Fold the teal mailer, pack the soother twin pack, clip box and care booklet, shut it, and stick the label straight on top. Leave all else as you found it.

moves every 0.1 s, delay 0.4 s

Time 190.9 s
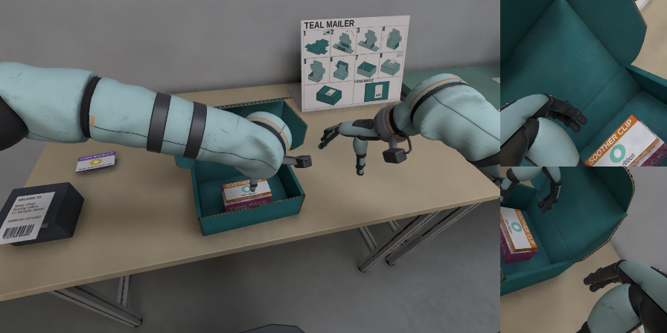C548 R552592341500600500438500579081t513489603i518589604m503590605e623569281 L502600335500600500525500403062t513498605i518423605m504424605e438532296 E487542

L476499451
L475499450
L472499453499499501500
L468499459
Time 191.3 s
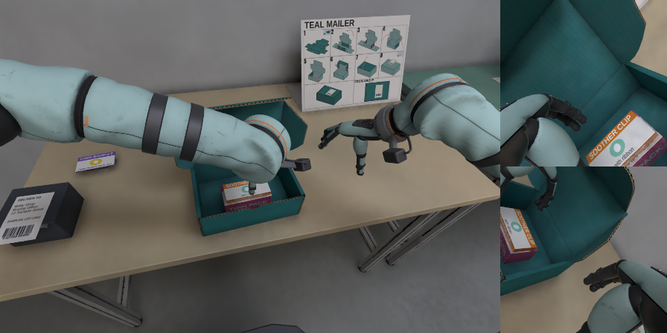C548 R552592340500600500438500579081t513489603i518589604m503590605e623569280 L500600331500600500525500403068t513501605i518419606m503420606e436530295 E487542

L459499479499499501500e464498490
L452499500e449506486
L449500512
L449499517
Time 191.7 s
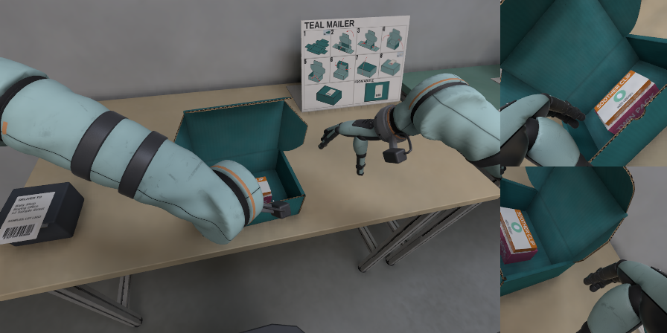C548 R552592341500600500438500579081t513489603i518589604m503590605e623569281 L490600311501600501526501404078t513506604i518416605m503416605e429522292 E487542

L449499515500499500500
L448499512
L447499508500499501500
L447499506
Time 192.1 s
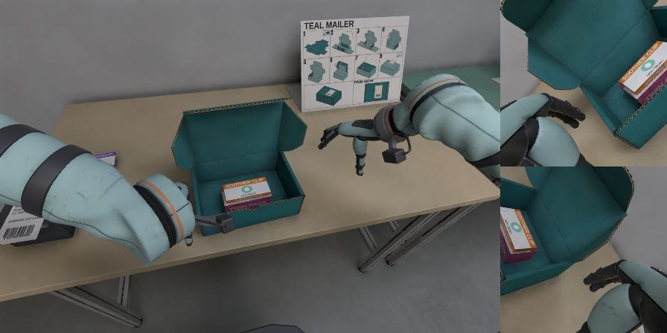C548 R552592341500600500438500579081t513489603i518589604m503590605e623570281 L470600308501600500527500404078t513506604i518415605m503416605e409523285 E487542

L450500513
L453501523501499500500
L458502532
L463503537
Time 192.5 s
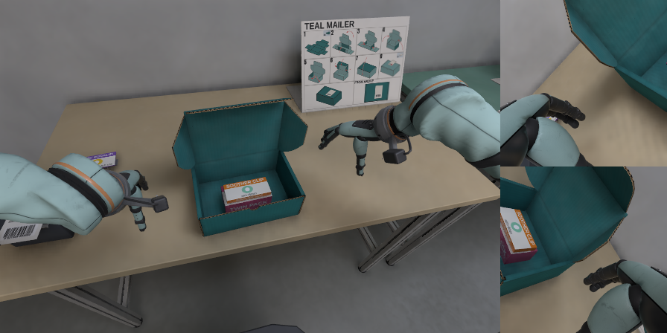C548 R552592341500600500438500579081t513489603i518589604m503590605e623570280 L447600314500600500528500404078t513506605i518415605m503416605e388527270 E487542

L467504540500499501500
L468504542e505507512
L469504542501499500500e508506515
L469504542
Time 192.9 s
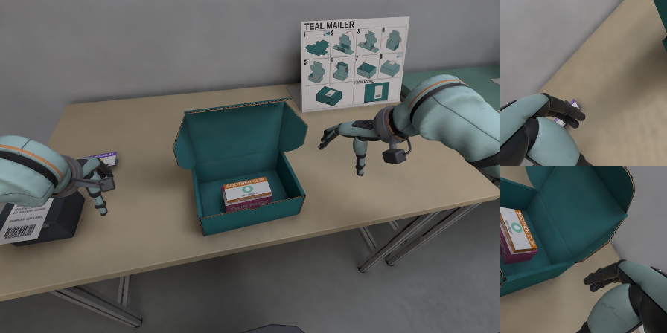C548 R552592341500600500438500579081t513489603i518589604m503590605e623570281 L427601324501600500529500404078t513506605i518415605m503416605e379530258 E487542

L469504541
L469505541
L469505542501499500500
L472504539
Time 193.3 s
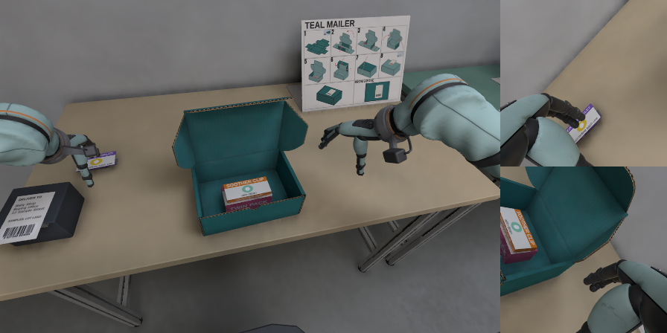C548 R552592341500600500438500579081t513489603i518589604m503590605e623569281 L412604343500600499530499405078t513506605i518415605m503416605e380533262 E487542

L483502524
hold
hold
hold
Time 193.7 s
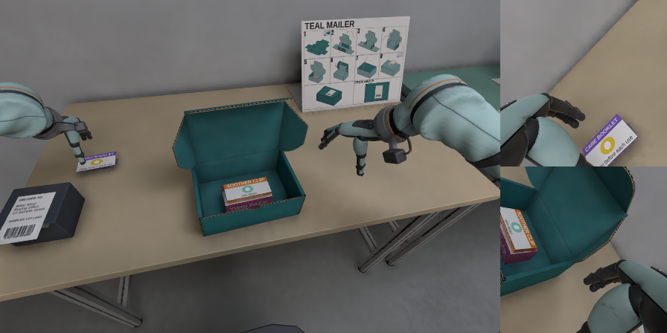C548 R552592341500600500438500579081t513489603i518589604m503590605e624570281 L397606361501600499531499405078t513506605i518415605m503416605e385539271 E487542

L501498499
hold
L501499500
hold
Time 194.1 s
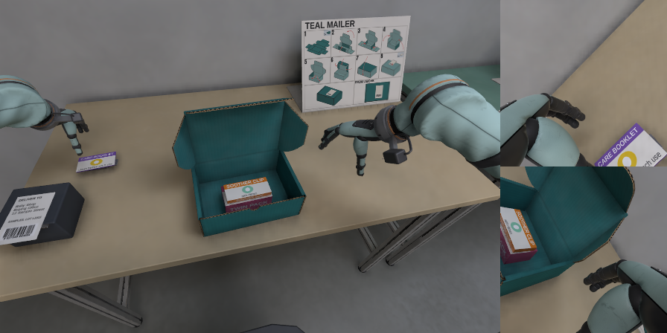C548 R552592340500600500438500579081t513489603i518589604m503590605e624569280 L393607367501600500531499405078t513506605i518415605m503416605e388543274 E487542

L501498499
hold
hold
hold
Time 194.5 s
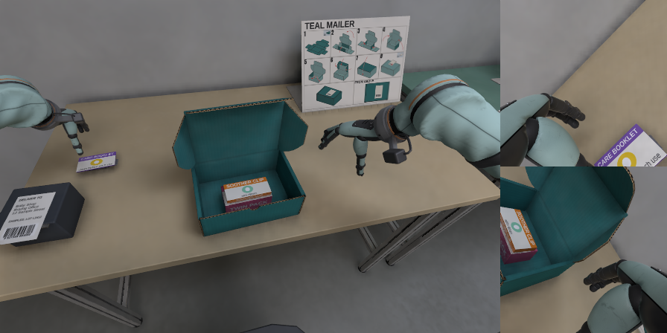C548 R552592341500600500438500579081t513489603i518589604m503590605e623569280 L393607368500600500531500405078t513506605i518415605m503416605e388543274 E487542

L499521499
L499541499501501500500
L499541499
L499532499
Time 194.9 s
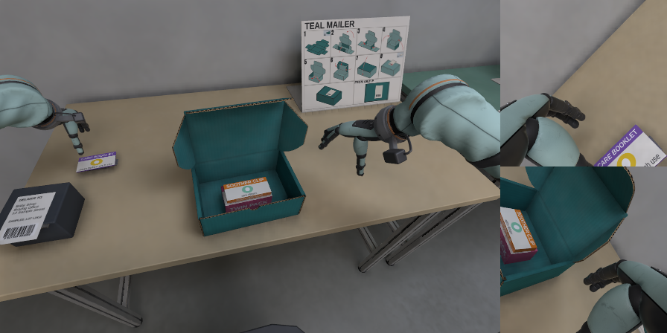C548 R552592341500600500438500579081t513489603i518589604m503590605e623569280 L393607368500600500531500405078t513506605i518415605m503416605e388543275 E487542

L500523498e507513507
L501514498
L501505499
hold
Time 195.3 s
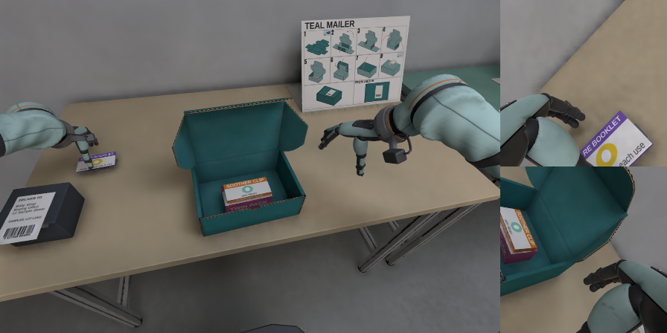C548 R552592341500600500438500579081t513489603i518589604m503590605e624569280 L393623368500600500530500405078t513506605i518415605m503416605e390551276 E487542

L500499498
hold
Lt500498500i500504500m500502500
Lt500495500i500506500m500505500
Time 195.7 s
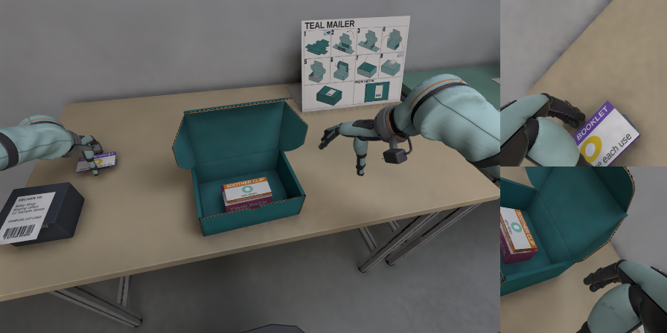C548 R552592340500600500438500579081t513489603i518589604m503590605e623569280 L393628368500600501530500405078t513506605i518415605m503416605e391554278 E487542

hold
Lt500496500i500505500m500505500
Lt500496500i500506500m500505500
Lt500496500i500506500m500505500
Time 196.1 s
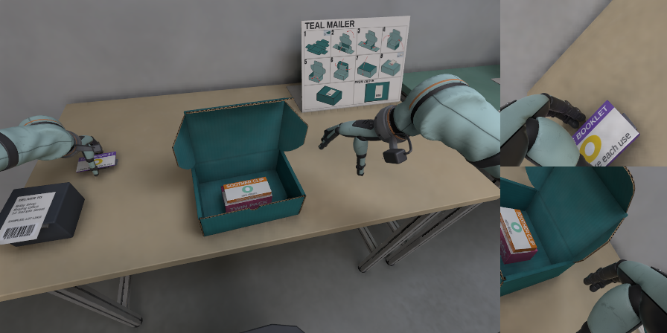C548 R552592340500600500438500579081t513489603i518589604m503590605e624569280 L393629368500600501530500405075t513505605i518418605m503417605e391554278 E487542

Lt500496500i500505500m500505500
Lt500496500i500505500m500505500
Lt500496500i500506500m500505500
Lt500496500i500505500m500505500
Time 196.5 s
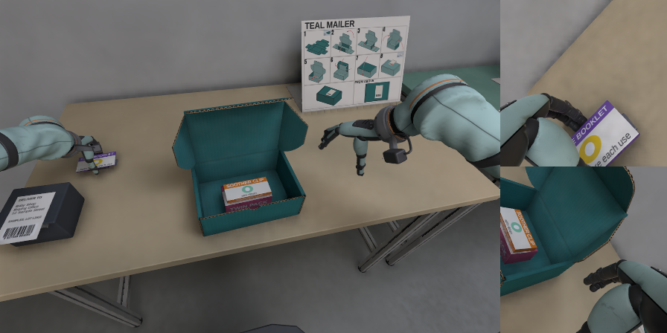C548 R552592340500600500438500579081t513489603i518589604m503590605e623569280 L393628368500600501530500405063t513500605i518425605m504423605e391554278 E487542

Lt500501500i501500500m500505500
Li500499500m500502500
Lt500495500i500503500
Lt500492500i500504500
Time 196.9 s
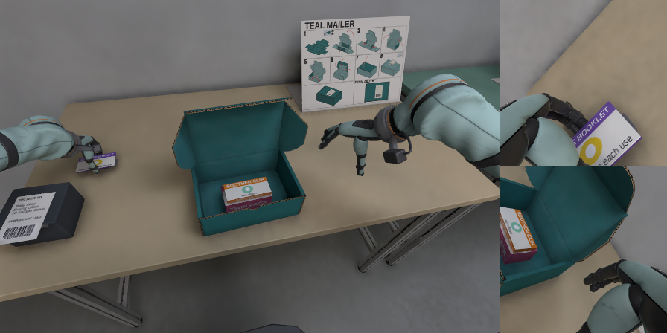C548 R552592340500600500438500579081t513489603i518589604m503590605e623569280 L393628368500600501530500405054t513496605i518430605m504429605e391554278 E487542

hold
Li500504500m500502499
L500498499
L500494499
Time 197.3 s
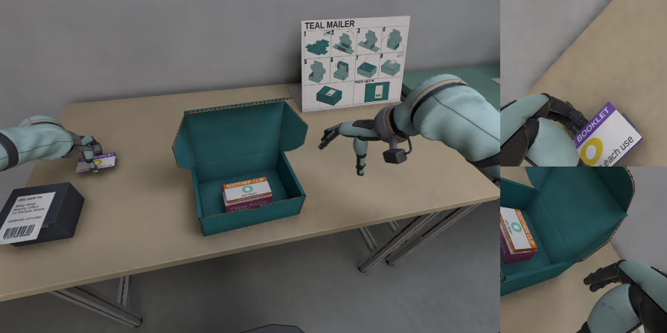C548 R552592340500600500438500579081t513489603i518589604m503590605e623569280 L393628368500600501530500405053t513497605i518431605m504431606e391554278 E487542

L500489499m500502500
L500478498
L500466498
L500456498
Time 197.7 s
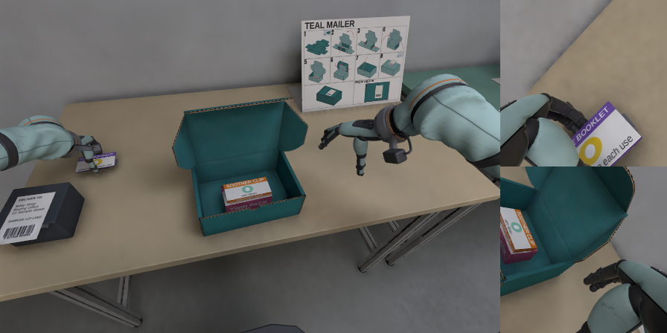C548 R552592340500600500438500579081t513489603i518589604m503590605e624569280 L393628368500600501530500405052t513496604i518431605m504431605e391554278 E487542

L500454499
L500470499
L500489499
hold
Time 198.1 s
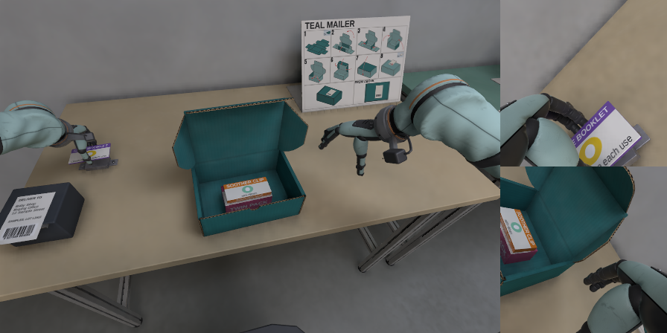C548 R552592340500600500438500579081t513489603i518589604m503590605e624569280 L393617368500600501530501405052t513496604i518431605m504430605e390549276 E487542

L500499499
hold
hold
L500498497
